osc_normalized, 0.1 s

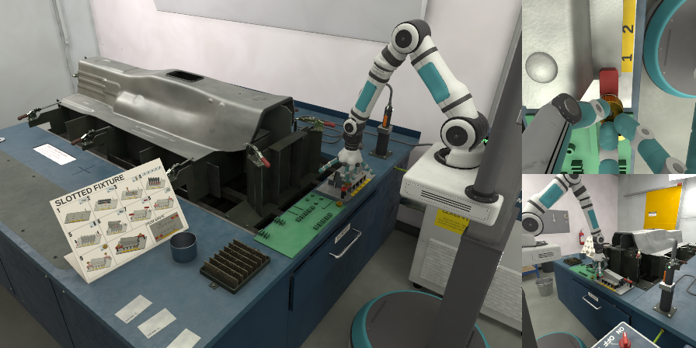R 471 -54 103, 1 0 -100, -58 82 -1, 9, tips 0 -12 146, 112 -36 130, 7 10 146, -7 10 146, -113 -37 129. Base. Camera -166 1357 996, 54 -68 -50, -78 -62 0

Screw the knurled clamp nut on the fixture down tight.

[0.000, 0.000, 0.000, 0.005, -0.006, -0.304, 0.88, 0.000, 0.000, 0.000, 0.000, 0.000, 0.000, 0.000, 0.000, 0.000, 0.000, 0.000, 0.000, 0.000, 0.000, 0.000, 0.000, 0.000, 0.000]
